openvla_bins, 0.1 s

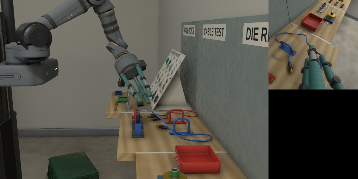R 41 31 1078, 39 73 -57, -34 -46 -82, 34. Camera 1252, 0 -98 -21

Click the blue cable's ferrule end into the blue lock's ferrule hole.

137 128 132 142 128 144 68
